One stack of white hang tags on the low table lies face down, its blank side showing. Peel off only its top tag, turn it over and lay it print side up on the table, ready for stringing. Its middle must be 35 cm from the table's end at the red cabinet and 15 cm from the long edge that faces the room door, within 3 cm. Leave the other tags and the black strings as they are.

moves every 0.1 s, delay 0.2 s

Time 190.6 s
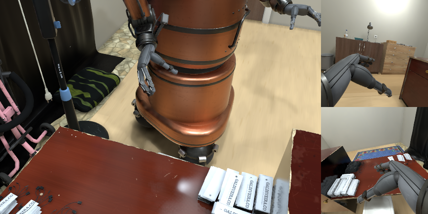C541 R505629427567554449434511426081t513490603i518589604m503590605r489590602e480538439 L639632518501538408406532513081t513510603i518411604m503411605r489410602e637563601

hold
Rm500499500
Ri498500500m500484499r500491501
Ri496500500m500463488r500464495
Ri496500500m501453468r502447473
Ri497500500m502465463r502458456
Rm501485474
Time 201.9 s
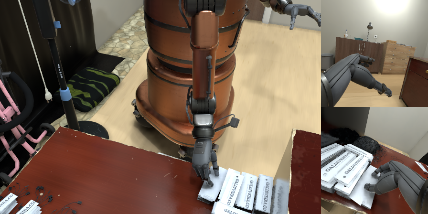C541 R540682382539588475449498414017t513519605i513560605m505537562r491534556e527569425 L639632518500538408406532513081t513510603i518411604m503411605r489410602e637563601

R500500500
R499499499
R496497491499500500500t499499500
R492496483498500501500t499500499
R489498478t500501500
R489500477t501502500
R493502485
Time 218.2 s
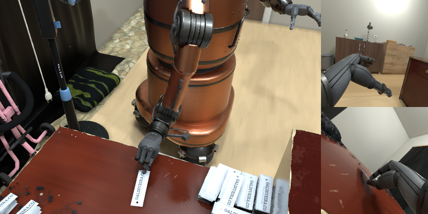C541 R491687393473574438466432435000t513532605i514545605m505537558r492535552e524598440 L639632518500538408406532513081t513510603i518411604m503411605r489410602e637563601

R499499497508500497500t500501500i500500499
R499499497507500497500t500499500i500502500
R499499498507500497500t500495499i499506500m500500501r500500501
R499499500506500497500t500492499i499509500m500500502r500499502
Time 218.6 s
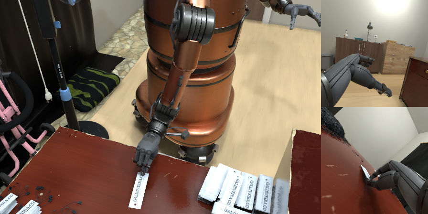C541 R490687391477581446463441428000t513531605i514546605m505537558r492535552e524592436 L639632518500538408406532513081t513510603i518411604m503411605r489410602e637563601

R500498501505500498500t500496500i499505500r500499503
R501498502t500494500i500507500m500500502
R501498503502500499500m500500502
Rr500500501
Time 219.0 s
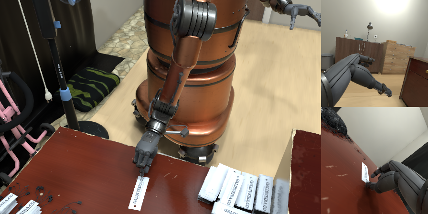C541 R490687392480586453461449423008t513525605i513553605m505537560r492534554e524588433 L639632518500538408406532513081t513510603i518411604m503411605r489410602e637563601

hold
hold
hold
R501494503498500501500t500497500i500503500
R503487507496501502500t500494500i500506500
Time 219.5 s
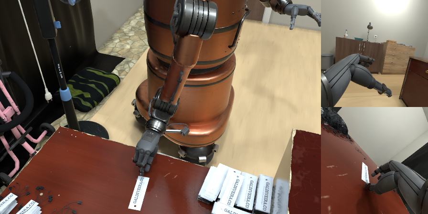C541 R490686392481587454461450423014t513521604i513558605m505537562r492534555e524586432 L639632518500538408406532513081t513510603i518411604m503411605r489410602e637563601

R505478511493502502500e502490495
R506470514490503502500t500494500i499505500
R507463517487504502500t500495500i499504500
R508459519486504502500t500494500i500505500
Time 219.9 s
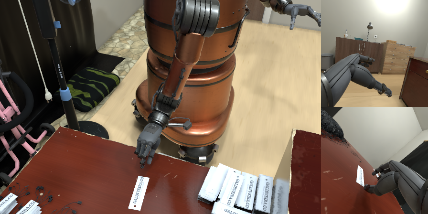C541 R492679396477582448460444428021t513516604i513563605m505537562r492534555e525584431 L639632518500538408406532513081t513510603i518411604m503411605r489410602e637563601

R508459519486503503500t500495500i500504500
R507461518486503503500t500495500i500505500
R507465515487503502500t500495500i500504500
R506471512489502502500t500495500i500505500e513495498
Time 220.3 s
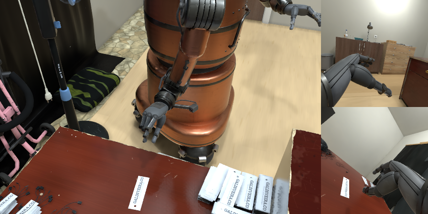C541 R495662403471570434460429442030t512510604i513569605m505537562r492534555e527578428 L639633518500538408406532513081t513510603i518411604m503411605r489410602e637563601

R503479508492501501500t500495500i500505500e517499500
R502487505494501501500e512501501
R501494503e505502501
R500498501
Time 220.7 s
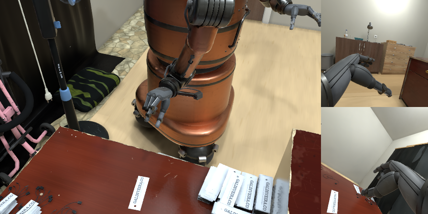C541 R497650408468559426460421454039t512504604i512575605m505537562r492534555e532576427 L639633518500538408406532513081t513510603i518411604m503411605r489410602e637563601

hold
hold
hold
hold
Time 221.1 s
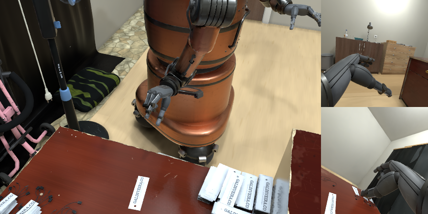C541 R497649408467558425460420455041t512503604i512576605m505537562r492534555e533576428 L639632518500538408406532513081t513510603i518411604m503411605r489410602e637563601

hold
hold
hold
hold
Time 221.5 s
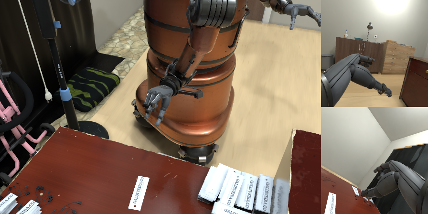C541 R497649408467558425460420455041t512503604i512576605m505537562r492534555e533576428 L639632518500538408406532513081t513510603i518411604m503411605r489410602e637563601

done
